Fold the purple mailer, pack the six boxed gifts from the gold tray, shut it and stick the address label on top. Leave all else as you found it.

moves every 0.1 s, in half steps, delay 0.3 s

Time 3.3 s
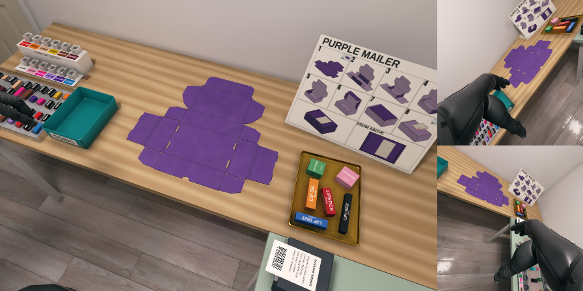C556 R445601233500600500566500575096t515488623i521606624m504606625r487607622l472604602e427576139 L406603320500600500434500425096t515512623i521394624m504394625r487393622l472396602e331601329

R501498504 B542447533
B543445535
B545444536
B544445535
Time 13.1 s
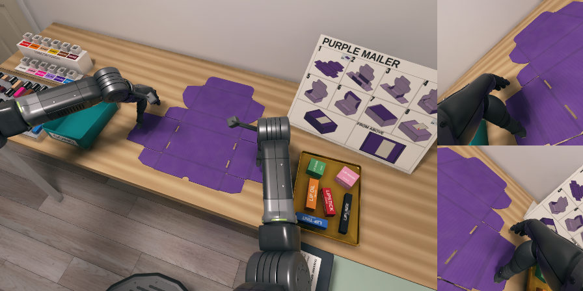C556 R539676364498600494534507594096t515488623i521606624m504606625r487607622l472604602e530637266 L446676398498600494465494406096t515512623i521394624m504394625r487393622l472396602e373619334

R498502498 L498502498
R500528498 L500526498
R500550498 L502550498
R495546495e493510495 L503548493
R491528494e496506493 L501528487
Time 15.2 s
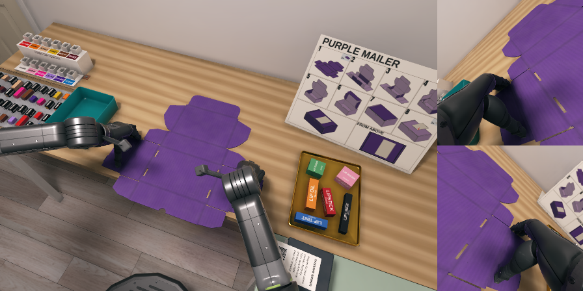C556 R520685334498600495534505594096t515488623i521606624m505606625r487607622l472604602e535648238 L432685366498600495466495406096t515512623i521394624m504393625r487393622l472396602e348626324

R490500482m499498501 L490500482
R496500493
hold
Lm500502500
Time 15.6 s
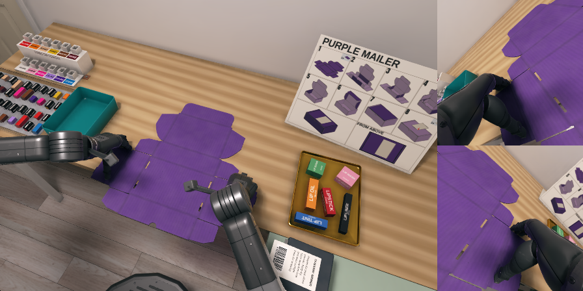C556 R515685325498600495535505594096t515488623i521606624m505606625r487607622l472604602e535649231 L427685357498600495466495406096t515512623i521394624m504394625r487393622l472396602e341626320

R500496500t500501500m500499500r500498500l500499501 L500496500
R495472503i500499500m500498500r500499500 L501472506
R484450510500498500500t500502501i500497501m500500499r500498500l500498501 L505446513498500498500m500501500
R454456514504498499500t500506501i500495501m500501500r500495500l500498501 L509440525494498491500m500499500
R419478515504500499500t500508502i500495501m500499500r500493500l500496502 L511452534488498482500
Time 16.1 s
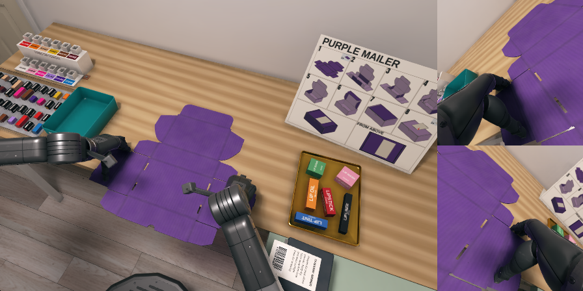C556 R514685324498600494534506594096t515488623i521606624m504606626r487606622l472604602e535649231 L426685356498600494466494406096t515512623i521394624m504394625r487393622l472396602e341626320

R397490516504502497500t500516503i500492502m500496501l500496502e451524547 L513456542485498479500m500498500e494474511
R391492517504500497500t500504500i500496500m500494500l500500501 L513458544485498479500m500499500
R395494516506500499500t500507499i500492500m500490500r500494500l500497502 L515458544485498479500
R407500513t500505499i500492499m500489500r500489500l501494503 L515460542485498479500
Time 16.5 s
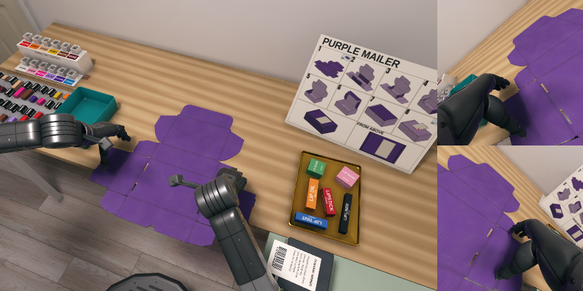C556 R504678326498600496534504594095t515494624i521601625m504606625r488601622l472601604e531651237 L428675360504599490466492406096t515512623i521394624m504395625r487393622l472396602e340621322

R436522507502500500500t500508499i500490499m500488500r500488500l501490504 L515460542485498479500
R468544503t500504500i500497500m500488500r500495500l501490503 L515460542487498478500
R489546498502500500500t500503500i500495500m500495500r500495500l500494502 L517460541487498478500
R499530496504500499500t500502500m500496500l500496501 L517460541486498481500
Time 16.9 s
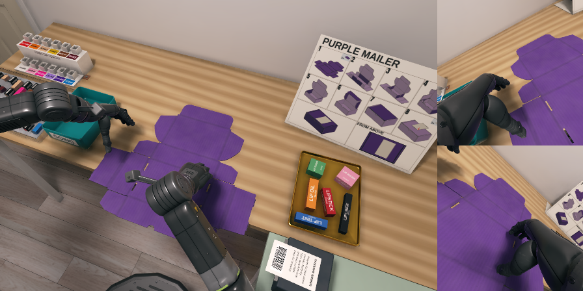C556 R482677330499600499534501594075t515504625i521591626m504595625r488593622l472597606e518656247 L431666370520596479466487407096t515512623i521394624m504394625r487393622l472396602e341617324

R500514490513500495500t500507500i500495500m500500499 L517460541486498481500
R497504484525500491500t500501500i500499500m500498500 L517460541485496479500
R496504480530500488500t500505500i500497500m500498500 L515462540485496479500
R496504482532500487500t500510500i500494500m500496500e511508453 L517460541485498479500
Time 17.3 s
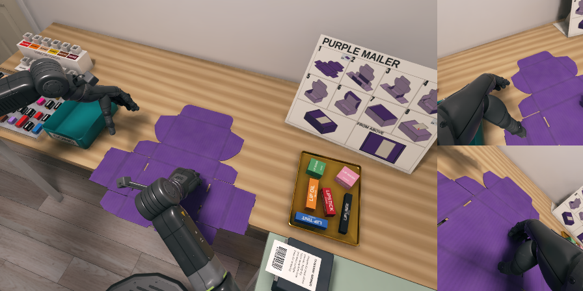C556 R477685330500600501534499594062t515508625i521585625m504585625r488585622l473588609e515658245 L435658379535588469465482408096t515512623i521394624m504394625r487393622l472396602e344616327

R497506484532500487500t500511499i500493500m500496500e509506455 L517462541485498479500
R499506488532500489500t500507500i500497500e505506458 L517464541488498480500
R500506490532500487500t500503500i500499500m500499500 L517462541488496480500
R500506492532500487500t500499500i500502500m500501500 L517462543485496479500
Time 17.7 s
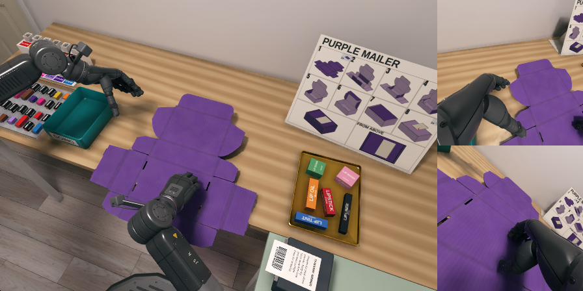C556 R476685328508597521534478592055t515513624i521582625m504583625r488584622l473586610e516660236 L439649388549577461463478410096t515512623i521394624m504394625r487393622l472396602e350616330

R500506492532500487500t500497500m500502500 L517462543485498479500
R501506494530500488500t500496500i500503500 L522468536486498481500
R501504496519500492500 L544490507492498489500
Rt500496500m500501500 L565516478
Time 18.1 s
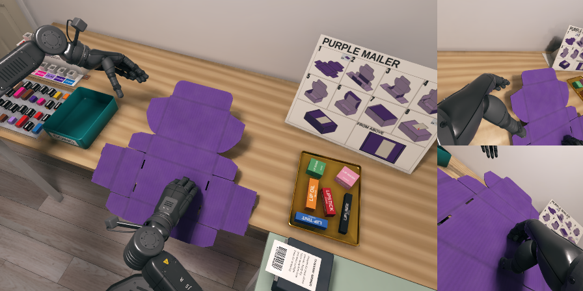C556 R476685326516589543531454583048t515517624i521579625m504581625r488584622l473586610e516661228 L442641397562564454461474412096t515512623i521394624m504394625r487393622l472396602e359614333

Ri500502500 L578530461e520520496
Rt500496500 L578530461e523518495
L578530461e529520494
R502502500498500500500 L573532466t500498501i500502501m500502500r500503500l500502501e531518491
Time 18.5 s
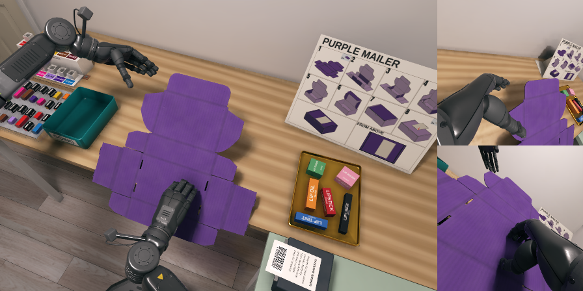C556 R476685326520581555528441576051t515516624i521581625m504582625r488584622l473586610e516662224 L451639399567555451459472413096t515512623i521394624m504394625r487393622l472396602e368614335

R502500502487500505500 L548546484504500497500t500495501i500503501m500501500
R505496505475500509500i500501500 L522558506505500497500t500498501i500502501m500502500r500502500l500501501
R504496507472500512500t500498500 L508566517507500496500t500496501i500503501r500505500l500503502
R504496507470500512500e503496536 L506566517507500496500t500491503i500506502m500503501r500505500l500504502
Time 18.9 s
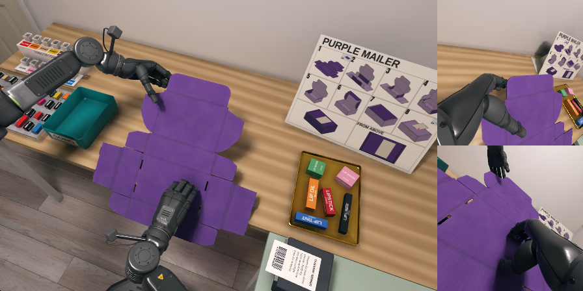C556 R476685326520581555528442576053t516515624i521582625m504583625r488584622l473586610e516662224 L468646392567555451459472413096t515512623i521394624m504394625r487394622l472396602e374618334

R504498507470500511500t500498500m500501500e504494540 L506566517507498496500t500481504i500511503m500505501
R504498507470500511500i500501500 L507560515507498496500t500472503i500515503m500508501
R504500507468500513500 L506538507t501476501i500513502m500507500
R504500507466500513500 Lt501483500i500509501m500505500
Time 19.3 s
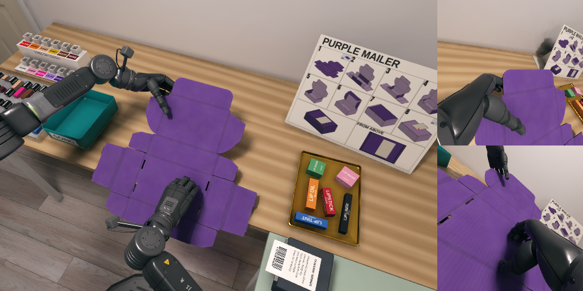C556 R476685327513592538531460586056t515512624i521583625m504583625r488584622l473586610e516661229 L471659395569556453458477412094t515507625i521399626m504396626r488400622l472400605e382623332

R503504505466500513500i501502500m500500501 Lt500494499i500504499r500504500l500502501
R503508505466500513500 Lt499502499i500500499r500505500l500503502
R503514505464500512500m500500501 Lt499508499i500497498m500500499r500499500l500499500
R503516504466500511500t500503500i500497500m500498500r500497500l500499499 L500490500t499525497i501485497m500498499r500499500l501500500
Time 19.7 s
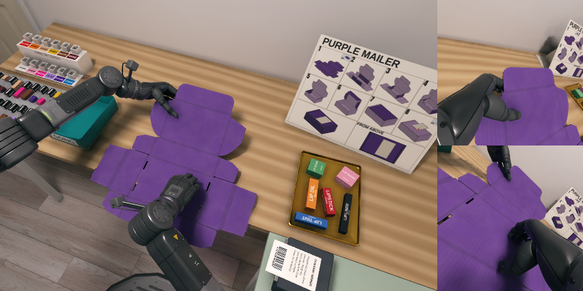C556 R477685328505599515534484593058t515511624i521583625m504584625r488584622l473586610e515660238 L472668397570556455459481411056t516480628i521414628m504404626r488401622l472401605e388625331

R503518504477500509500t500506500i500495500m500495500r500495500l500497499 L496462491498500502500i501488498
R503522505t500508501i500492501m500493501r500493500l500494500 L494432479495502503500t500514498i501493499m500502500r500503500l500503501
R504524507496500499500t500512500i500489501m500489501r500489500l500490500 L489418468498504500500t500502500i500502500m500501500r500507500l500505502
R504524507t500503500i500500501m500501501r500494500l500493500 L486420462505508497500t500491501i500507501m500503500e434490506
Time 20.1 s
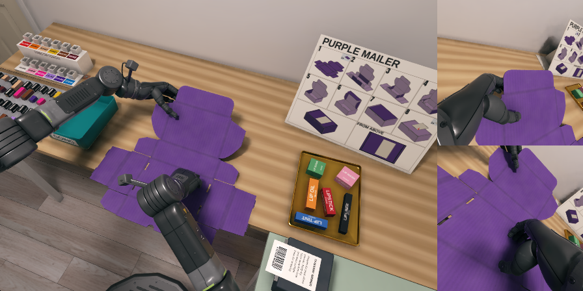C556 R477685329497600492534508594057t515511624i521582625m504582625r488584622l473586610e513658247 L472668397570556456459481411064t515487626i520411627m504405626r488402622l472402606e388625331

R503524505496500499500t500512498i500496500m500499500r500494500l500493500 L480426455513510493500t501482501i500511501m500504500e428494499
R505524505t501517496i500494499m500498499r500495500l500494500 L477430448518512490500t501481500i500510501m500505500
R506524507500500498500t502524494i500492499m500496500 L475438440518514488500t501480499i500511501m500505500
R505522505504500497500t502522493i500492499m500495500r500495500l500495500 L477448441516514488500t501485498i500508500m500504500
